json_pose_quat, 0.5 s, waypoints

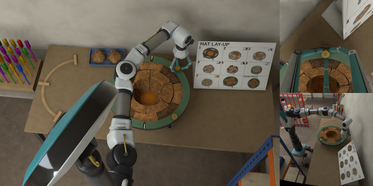R -131 -863 139, -1 0 -100, -39 92 0, 32, tips 0 -22 198, 18 8 198, -22 12 199. Base. Camera -141 179 1748, 11 -46 -88, -98 -18 -2
{"arm": {"position": [-0.131, -0.863, 0.139], "rotation": [0.003, 0.200, -0.980, 0.000], "gripper": 0.032, "thumb": [0.000, -0.022, 0.198], "index": [0.018, 0.008, 0.198], "middle": [-0.022, 0.012, 0.199]}, "base": [0.000, 0.000, 0.000]}

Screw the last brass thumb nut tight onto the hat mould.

{"arm": {"position": [-0.127, -0.861, 0.139], "rotation": [0.003, 0.493, -0.870, -0.002], "gripper": 0.035, "thumb": [0.000, -0.022, 0.199], "index": [0.019, 0.011, 0.199], "middle": [-0.020, 0.011, 0.199]}}
